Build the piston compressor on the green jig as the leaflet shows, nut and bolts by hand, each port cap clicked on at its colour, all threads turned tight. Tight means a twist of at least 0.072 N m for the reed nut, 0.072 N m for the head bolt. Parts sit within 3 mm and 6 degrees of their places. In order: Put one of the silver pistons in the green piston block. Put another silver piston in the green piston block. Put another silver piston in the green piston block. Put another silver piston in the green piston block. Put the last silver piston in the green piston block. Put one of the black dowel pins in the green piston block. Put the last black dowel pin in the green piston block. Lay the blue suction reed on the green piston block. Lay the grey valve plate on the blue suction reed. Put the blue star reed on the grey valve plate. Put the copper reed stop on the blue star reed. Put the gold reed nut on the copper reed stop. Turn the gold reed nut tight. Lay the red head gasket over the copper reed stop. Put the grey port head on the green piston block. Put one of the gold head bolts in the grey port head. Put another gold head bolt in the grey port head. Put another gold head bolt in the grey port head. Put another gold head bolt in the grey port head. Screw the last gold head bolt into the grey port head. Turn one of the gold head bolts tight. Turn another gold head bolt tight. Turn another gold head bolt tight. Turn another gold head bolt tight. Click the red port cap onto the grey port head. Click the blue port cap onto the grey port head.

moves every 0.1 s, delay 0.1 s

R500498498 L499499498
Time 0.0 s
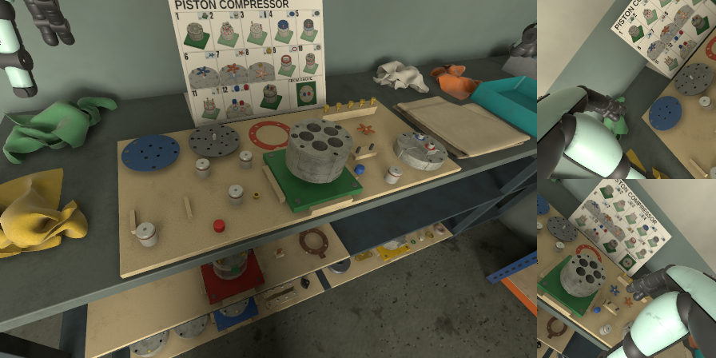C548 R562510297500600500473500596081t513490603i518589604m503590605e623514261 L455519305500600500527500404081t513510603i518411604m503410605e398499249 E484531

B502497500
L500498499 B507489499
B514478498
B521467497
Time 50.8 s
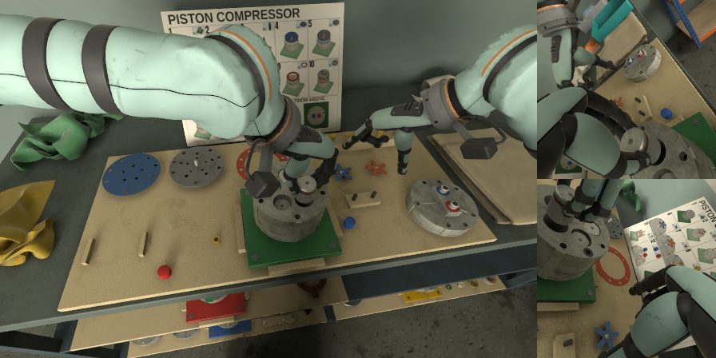C552 R546572325500600500419500559061t513490603i513589604m506536562e614565273 L515567307500600500408500460022t513479604i518444605m504444605e420518294 E499537

L499504500498500498500
L499503500
L500502499
L500504499
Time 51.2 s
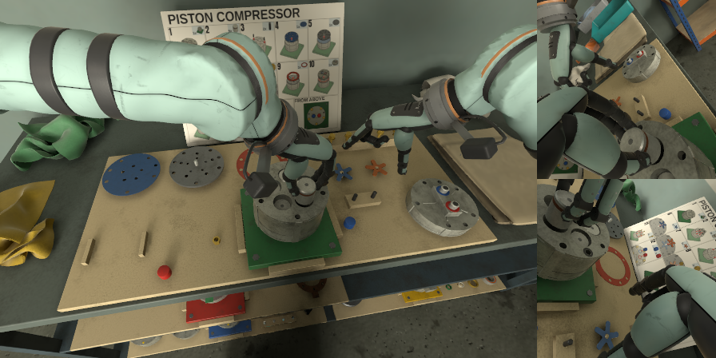C552 R546572325500600500419500559061t513490603i513589604m506536562e614565273 L515569307502600498408501460022t513479604i518444605m504444605e419520295 E499537

L499506499
hold
L499501499
hold
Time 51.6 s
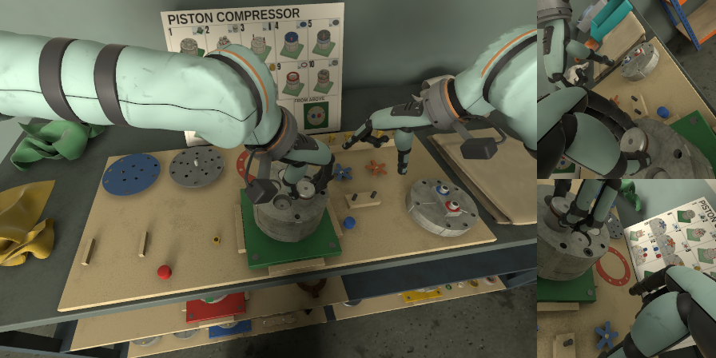C552 R546572325500600500419500559061t513490603i513589604m506536562e614565273 L515571307502600498408501460022t513479604i518444605m504444605e419521295 E499537

hold
hold
L499504498
L499510499t502480493i499515495m500506498
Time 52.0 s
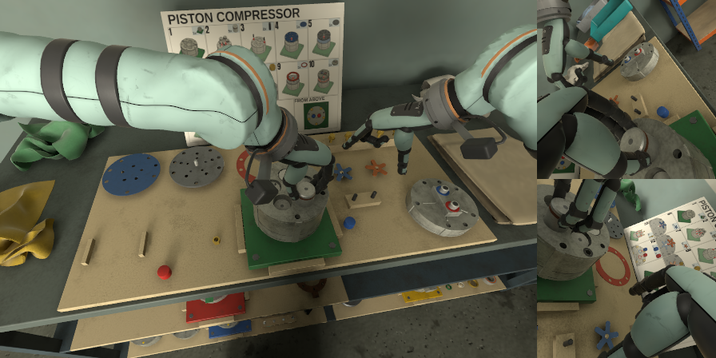C552 R546572325500600500419500559061t513490603i513589604m506536562e614565273 L515573307502600498408501460022t513479604i518444605m504444605e419522295 E499537

L499507499t501493499i500505499m500502500
Lt500501500i500499500m500499500
Lt500501500i500499500m500499500
Lt500501500i500498500m500498500
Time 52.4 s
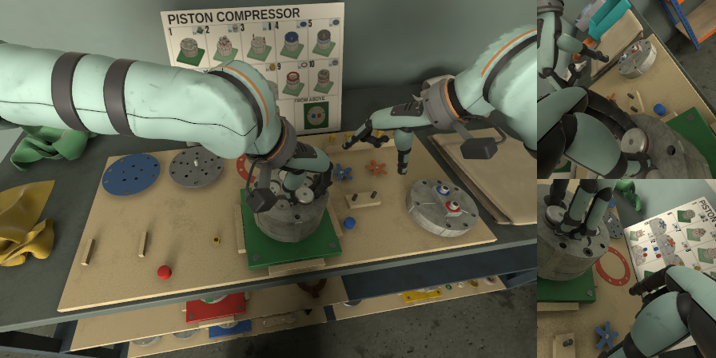C552 R546572325500600500419500559061t513490603i513589604m506536562e614565273 L515575307502600498408501460026t513481605i518442606m503443605e419523296 E499537

Lt500502500i500498500m500498500
Lt500505500i500495500m500494500
Lt500506500i500494500m500494500
Lt500504500i500496500m500495500
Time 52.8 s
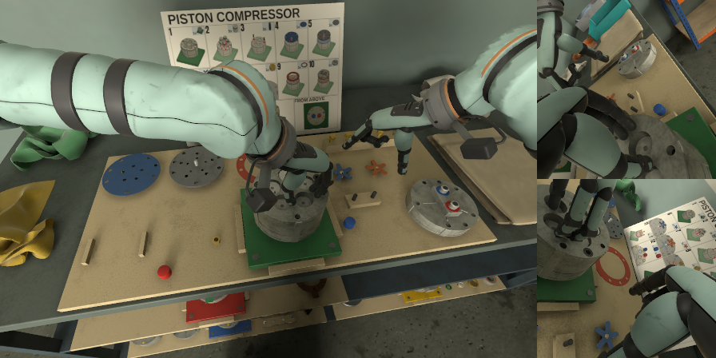C552 R546572325500600500419500559061t513490603i513589604m506536562e614565273 L515575307502600498408501460033t513484605i518438606m503439605e419523296 E499537

hold
hold
hold
hold
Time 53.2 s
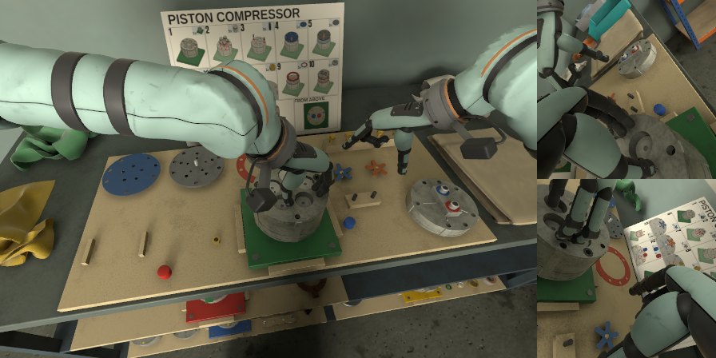C552 R546572325500600500419500559061t513490603i513589604m506536562e614565273 L515575307502600498408501460038t513486605i518436606m503436605e419523296 E499537

hold
L498496499
L491490499
L481484498501499500500
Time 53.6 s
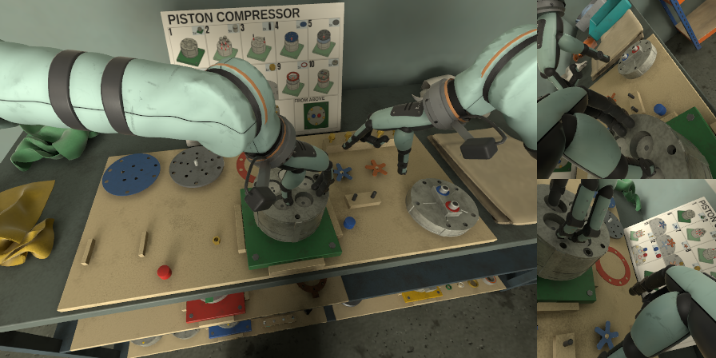C552 R546572325500600500419500559061t513490603i513589604m506536562e614565273 L514574307502600498408501460039t513486605i518436606m503436605e419523296 E499537

L466482498
L453484498500498500500
L447486498500498501500
L447485498
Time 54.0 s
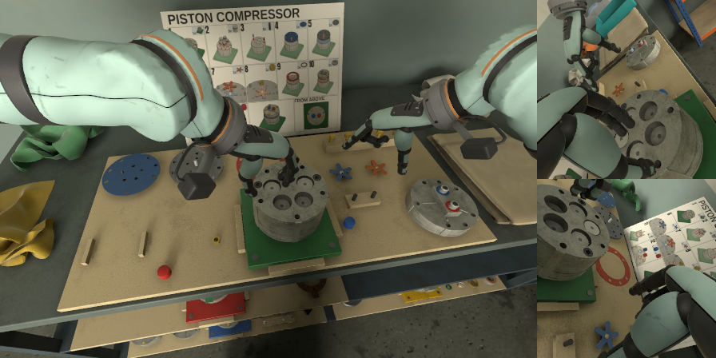C552 R546572325500600500419500558061t513490603i513589604m506536562e614565273 L495566307502600500410501457039t513487605i518436606m503436605e401520285 E499537

L448485498500498501500
L451486498500498502500
L460489498
L471492498499499501500
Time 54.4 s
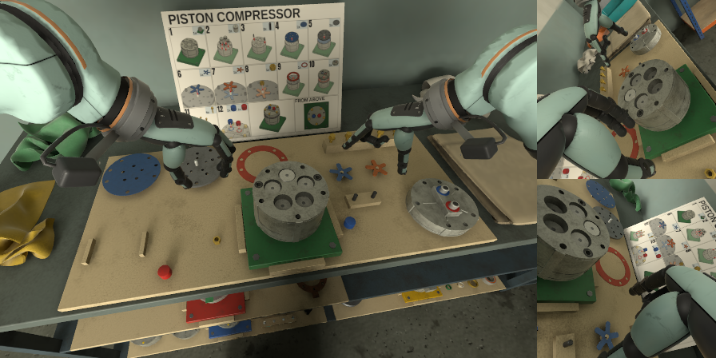C552 R546571325500600500419500558061t513490603i513589604m506536562e614565273 L476561307501600500410501456039t513487605i518436606m503436605e387519273 E499537

L484495499
hold
hold
hold
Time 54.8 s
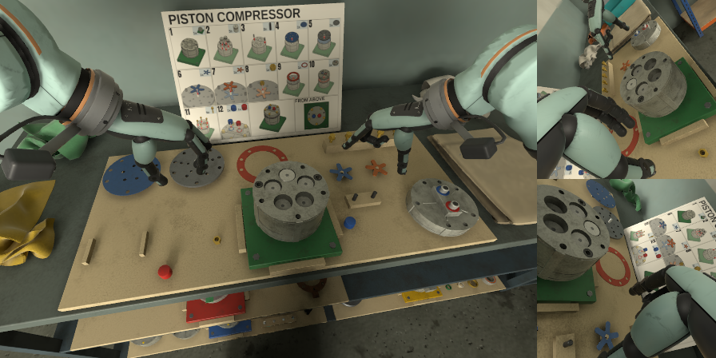C552 R546572325500600500419500559061t513490603i513589604m506536562e614565273 L470560307500600499411500455039t513487605i518436606m503436605e383518267 E499537

hold
hold
hold
hold
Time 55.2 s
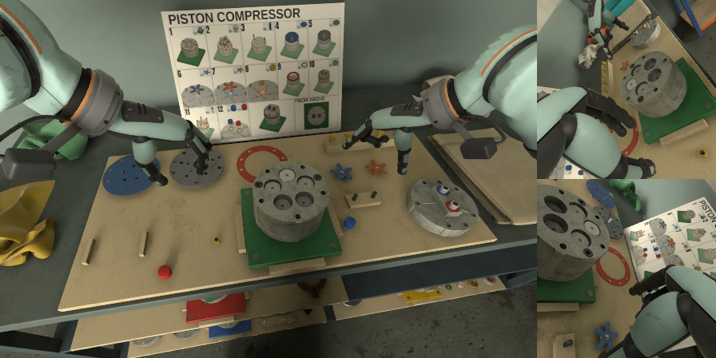C552 R546572325500600500419500559061t513490603i513589604m506536562e614565273 L471560307500600499411500455039t513487605i518436606m503436605e383518267 E499537

hold
R500508499t500505501i500495501
R500519499t500509500i500490499
R500529500t500512495i500489495
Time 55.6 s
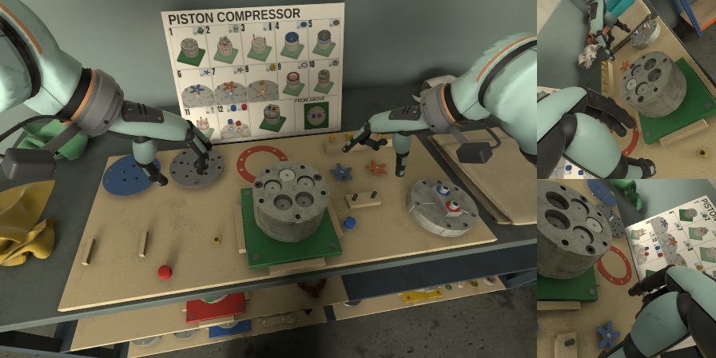C552 R546575325500600500419500559056t513492604i513586605m506536562e614566273 L471560307500600499411500455039t513487605i518436606m503436605e383518267 E499537

R501535500t500513489i500488488e494528490
R501536500t500511487i500489488e493529489
R500534500500501499500t500511491i500490492e492526489
R500526500t501511495i501490497
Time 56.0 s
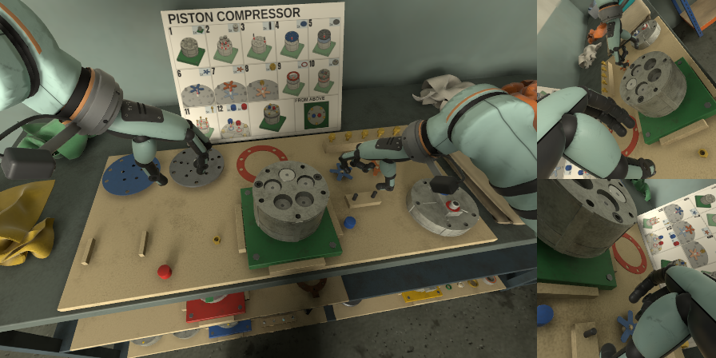C552 R546592326500600500419500559030t513510592i513568592m506536562e611580266 L470560307500600499411500455039t513487605i518436606m503436605e383518267 E499537

R500518499t501510498i501490499
R500510499t501510499i500495500
Ri501495500
Rt499498500i500499500
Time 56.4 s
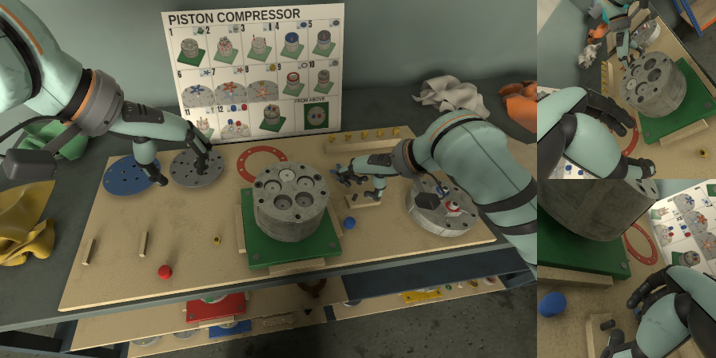C551 R546598326500600500419500559014t514521590i514559591m506536562e610584264 L471560307500600499411500455039t513487605i518436606m503436605e383518267 E499537

Rt500500499i501493498m500500498
Rt500499500i500498500m499500500
Rt501503500
Rt500502500i500498500
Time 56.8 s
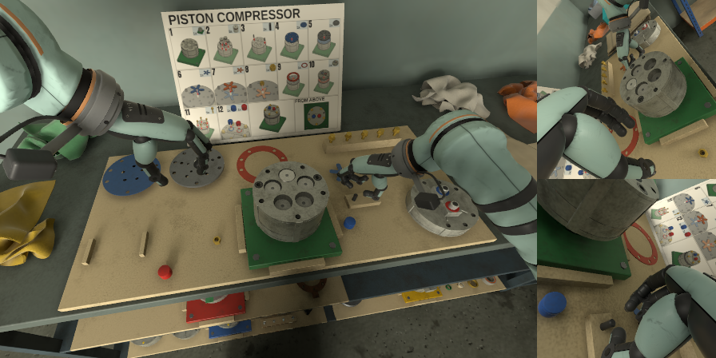C551 R546598326500600500419500559012t514521590i515555591m505536562e610584264 L471560307500600499411500455039t513487605i518436606m503436605e383518267 E499537

Rt500501500i500501500
R500499499t500502499i500498499
R500504499t500501501i500501501
R500509499t500500501
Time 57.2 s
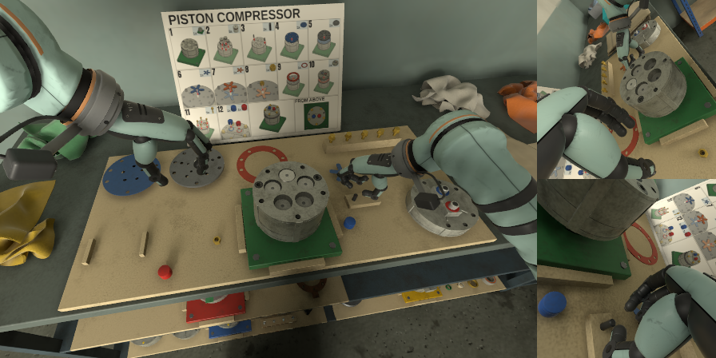C551 R546598326500600500419500559010t514523590i515555591m505536562e610584264 L471560307500600499411500455039t513487605i518436606m503436605e383518267 E499537

R500510499
R500509499
R500505499
hold
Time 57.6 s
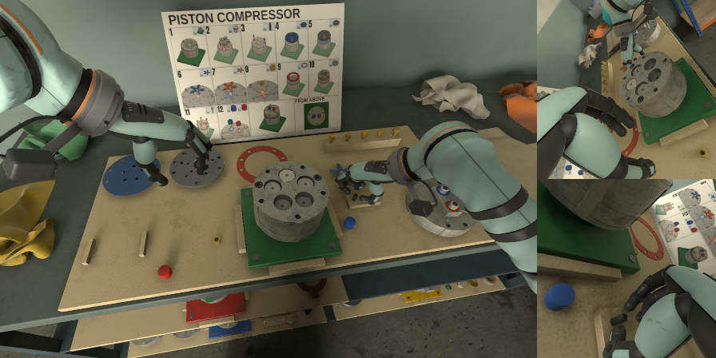C551 R546603326500600500419500559010t514523591i515556592m505536562e610586263 L471560307500600499411500455039t513487605i518436606m503436605e383518267 E499537

hold
Rt500503500i500497500
Rt500505500i500495500
Ri500495500
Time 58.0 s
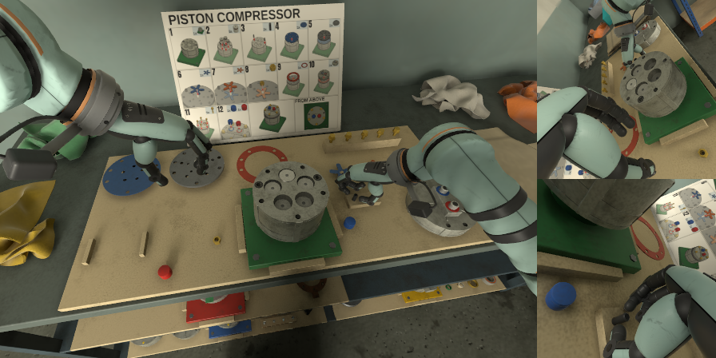C551 R546603326500600500419500559007t514525591i515553592m505536562e610587262 L471560307500600499411500455039t513487605i518436606m503436605e383518267 E499537

Ri501494500
Ri501494500
Rt501501500i501494500
Rt501502500i501494499
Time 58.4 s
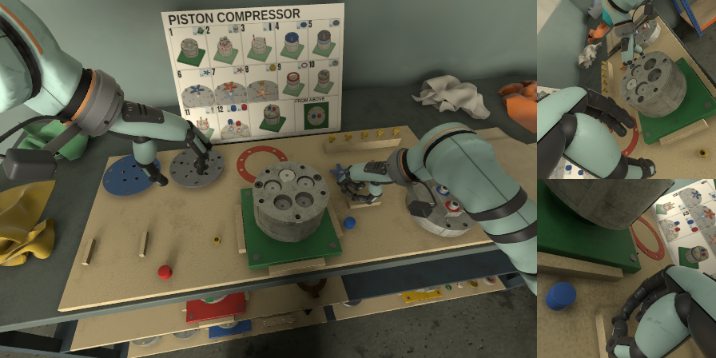C551 R546603326500600500419500559001t514528591i516548592m505536562e610587262 L471560307500600499411500455039t513487605i518436606m503436605e383518267 E499537

Rt500503500
Rt500501498i500498498
Rt500503497i500496497m501500498
Rt501505497i501495497m501500497
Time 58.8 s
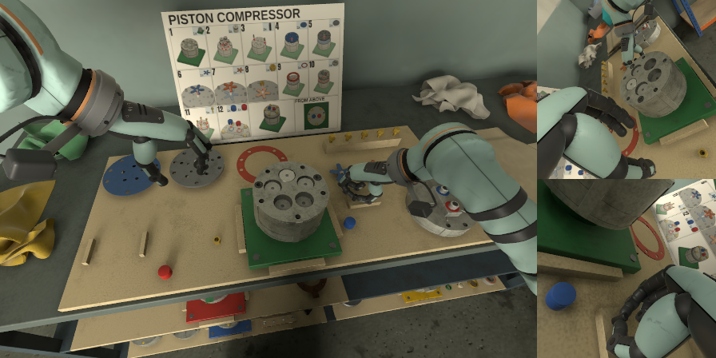C551 R546603326500600500419500559000t514528590i516545592m505536562e610587262 L471560307500600499411500455039t513487605i518436606m503436605e383518267 E499537

hold
Rt501506498i501495498m500500497
Ri501494497m500500497
R500498499
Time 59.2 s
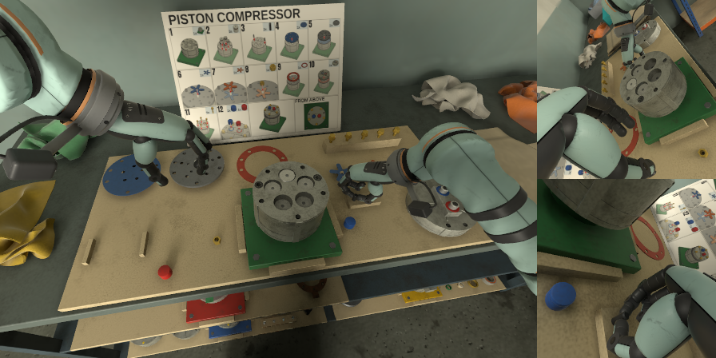C551 R546603326500600500419500559000t515529590i516545592m506536558e610587262 L471560307500600499411500455039t513487605i518436606m503436605e383518267 E499537

Rm500500497
R500497499
R500495499t501506497m500500497
R500493499
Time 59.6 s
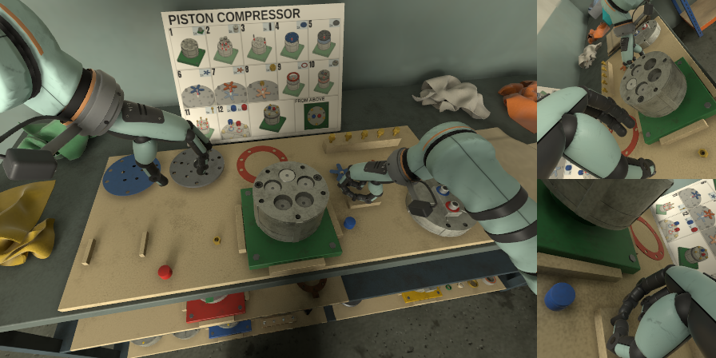C551 R546603326501600500419500559000t514529590i517545592m506536555e610586263 L471560307500600499411500455039t513487605i518436606m503436605e383518267 E499537

R500491499
R500489499m500501499
R499487499
R496481498500500501500e498493509
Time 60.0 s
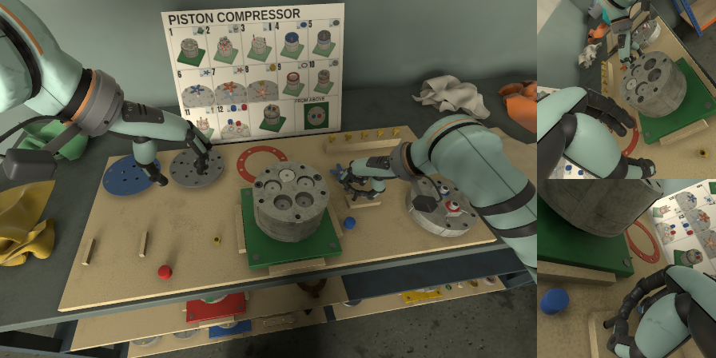C551 R546598326500600500419500559000t514529590i517545592m506537553e611583264 L471560307500600499411500455039t513487605i518436606m503436605e383518267 E499537

R491473498e497488514
R484465496e496480521
R479459494e494474525
R476457494e491471527
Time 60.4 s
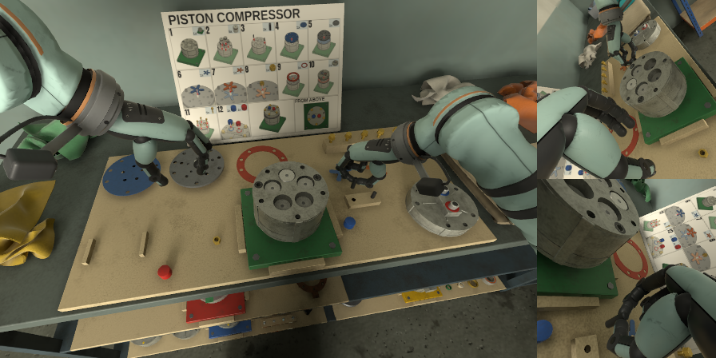C551 R541586325500600500419500559000t514529590i517545592m506537553e610578270 L470560307500600499411500455039t513487605i518436606m503436605e383518267 E499537

R473458494e488470528
R466466492e481475528
R459476490e474482528
R454487489e469490525
